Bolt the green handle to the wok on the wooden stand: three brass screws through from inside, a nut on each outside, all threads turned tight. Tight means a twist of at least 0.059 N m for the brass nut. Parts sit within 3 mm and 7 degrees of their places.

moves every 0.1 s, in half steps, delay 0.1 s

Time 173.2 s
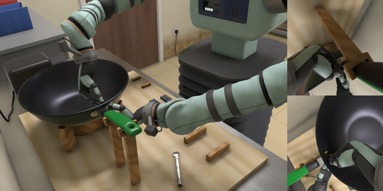C534 R465594387557547433451585518000t510536604i518541605m504542606e461559487 L468598383414456525537412470000t515471591i515453593m505464562e578559357

L500496503486496515500t501497497i501503497m500500498
L499496504462486539500
L500498503447480553500t500495498i500504499m500500497
Rt503507499i499494498m500496499 L501498498442476556500t500494498i500504499m500500497
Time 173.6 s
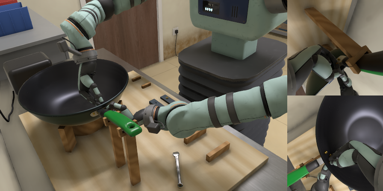C534 R465594387557547433451585518000t510537604i518541605m504542605e461559487 L467597384421445529554417489000t515471590i516454591m505463560e580569359

Rt503508499 L501498498439474557500
Rt503504500i500499500m500499500 L500498500437472555500t500493497i501506497m500500497
Rt503499500i500501500m500500499 L502498501451478541500
Rt502507498i500496498m500496498 L503498502475490519500
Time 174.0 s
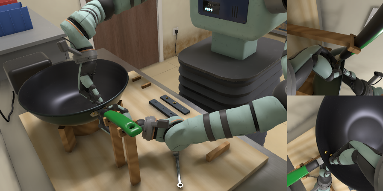C534 R465594387557547433451585518000t511537605i518540605m503542606e461559487 L468597384440434544580450533000t515470590i516454591m505463557e581587369

Lt501492496i502508496m500499498
hold
Lt501491495m500500498
Rt503500499i499504501m501500499 Lt500492495m500500498
